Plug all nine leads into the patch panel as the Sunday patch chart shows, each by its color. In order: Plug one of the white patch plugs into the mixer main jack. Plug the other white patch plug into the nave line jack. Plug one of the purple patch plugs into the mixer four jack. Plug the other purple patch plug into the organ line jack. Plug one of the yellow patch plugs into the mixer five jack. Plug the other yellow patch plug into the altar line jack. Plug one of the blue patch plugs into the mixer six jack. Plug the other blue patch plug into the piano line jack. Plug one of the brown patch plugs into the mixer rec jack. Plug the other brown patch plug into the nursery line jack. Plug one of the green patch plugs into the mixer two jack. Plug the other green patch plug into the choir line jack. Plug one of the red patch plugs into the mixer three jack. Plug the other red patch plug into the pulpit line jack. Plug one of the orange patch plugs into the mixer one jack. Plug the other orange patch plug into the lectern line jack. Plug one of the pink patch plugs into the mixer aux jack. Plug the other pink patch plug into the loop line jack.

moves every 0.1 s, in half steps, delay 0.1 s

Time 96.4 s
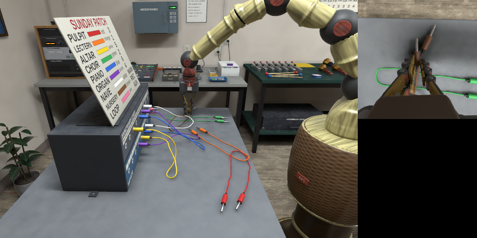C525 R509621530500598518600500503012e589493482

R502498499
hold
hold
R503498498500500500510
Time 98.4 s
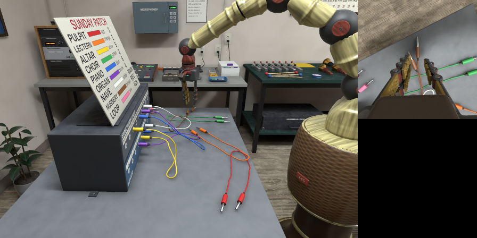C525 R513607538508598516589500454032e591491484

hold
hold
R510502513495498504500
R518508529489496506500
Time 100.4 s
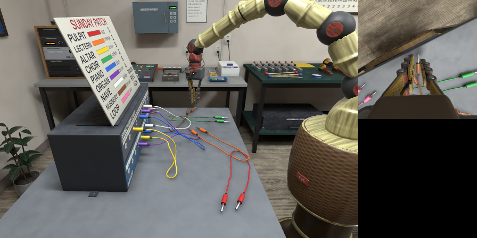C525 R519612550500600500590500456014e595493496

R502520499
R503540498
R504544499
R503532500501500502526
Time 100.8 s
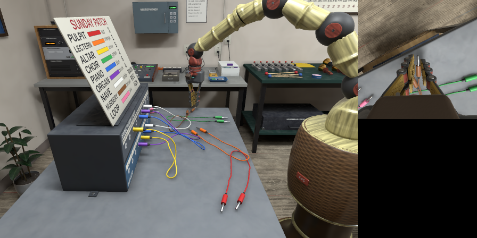C525 R519619550501600500590499456014e593497497

R503514500
R505500496
R503494498
hold
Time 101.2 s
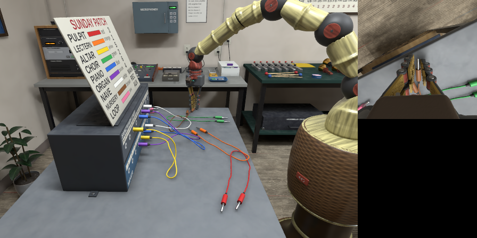C525 R519621550500600501590500456018e593497497

hold
hold
hold
R502496496
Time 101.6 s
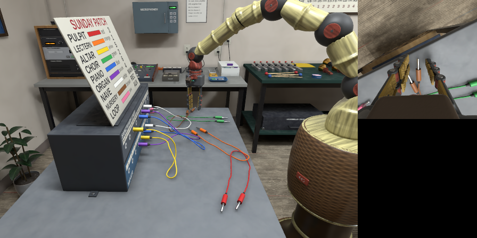C525 R519621550500600501590500456040e593497497

R495494481
R488494466
R485494458505500496500
R486496460511500494500
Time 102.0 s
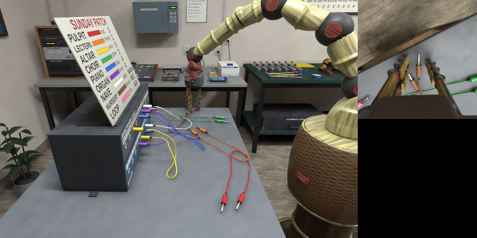C525 R517621545501600502590500456040e591497494

R487498464518498491500
R491498472524500489500
R495498484518500491500
R501500492506500495460
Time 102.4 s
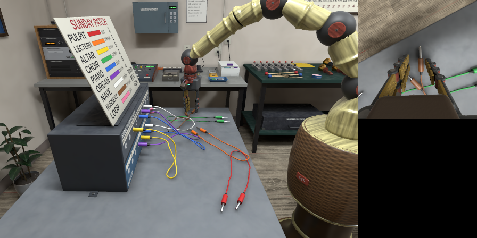C525 R514621539507598516590501456040e588496487

hold
hold
R504502499
hold
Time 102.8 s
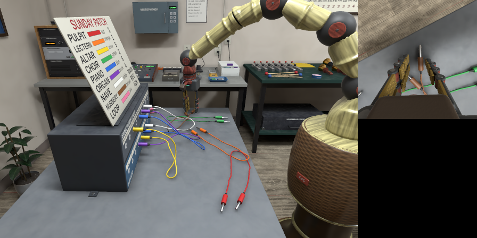C525 R514621539507598516590501456039e588496487

hold
hold
hold
hold
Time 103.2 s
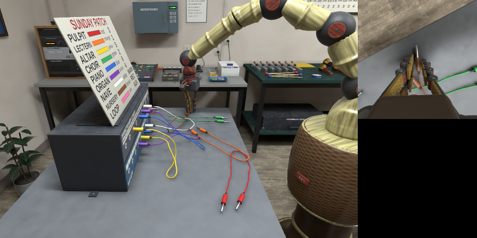C525 R514621539507598516590500456013e588496487

hold
hold
hold
hold
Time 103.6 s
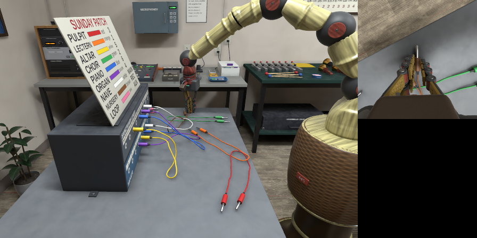C525 R514621539507598516590500456013e588496487

hold
R520498502
R532496502500500500510
R530496502500500500506
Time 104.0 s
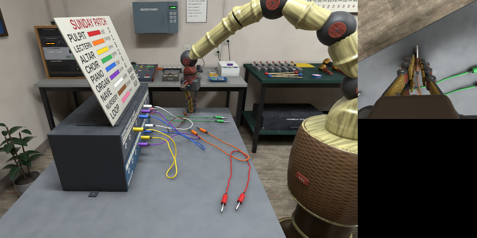C525 R517621539508598516590500456013e589495487

hold
hold
hold
hold
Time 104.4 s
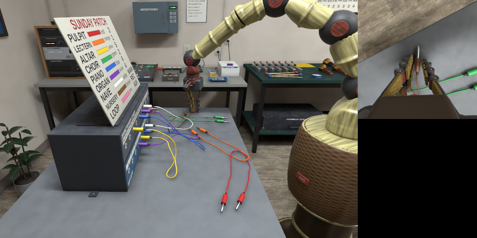C525 R518621539508598516590500456021e590494487

R500498497
R495498484
R489498473500500500481
R491500476
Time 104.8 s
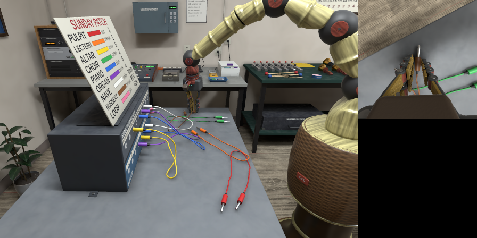C525 R517621537508598516590500456015e589494486

hold
hold
hold
hold
